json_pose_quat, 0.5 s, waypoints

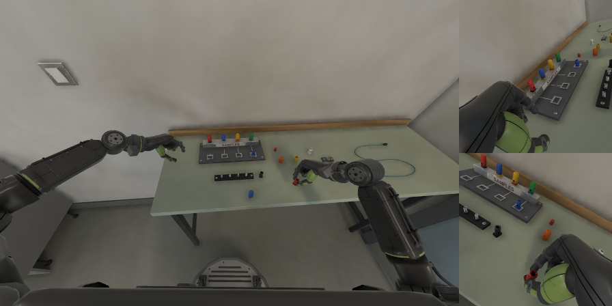R 421 -265 56, -7 29 -95, 98 22 -1, 2, tips 15 35 124, 16 60 125, 6 44 68, -10 41 60, -22 40 54. L 519 218 94, 0 -45 -89, -77 57 -29, 22, tips 15 -21 124, 15 -73 125, 6 -44 74, -10 -40 66, -21 -39 60. Base. Camera 100 0 580, 66 1 -75, 1 -100 0
{"right": {"position": [0.421, -0.265, 0.056], "rotation": [0.121, -0.619, -0.771, -0.090], "gripper": 0.002, "thumb": [0.015, 0.035, 0.124], "index": [0.016, 0.060, 0.125], "middle": [0.006, 0.044, 0.068], "ring": [-0.010, 0.041, 0.060], "little": [-0.022, 0.040, 0.054]}, "left": {"position": [0.519, 0.218, 0.094], "rotation": [0.097, 0.412, -0.881, 0.210], "gripper": 0.022, "thumb": [0.015, -0.021, 0.124], "index": [0.015, -0.073, 0.125], "middle": [0.006, -0.044, 0.074], "ring": [-0.010, -0.040, 0.066], "little": [-0.021, -0.039, 0.060]}, "base": [0.000, 0.000, 0.000]}

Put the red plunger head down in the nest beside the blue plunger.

{"right": {"position": [0.487, -0.176, 0.074], "rotation": [0.106, -0.719, -0.679, -0.106], "gripper": 0.000, "thumb": [0.016, 0.041, 0.123], "index": [0.016, 0.055, 0.124], "middle": [0.006, 0.044, 0.067], "ring": [-0.011, 0.042, 0.059]}, "left": {"position": [0.520, 0.219, 0.093], "ring": [-0.010, -0.041, 0.065]}}
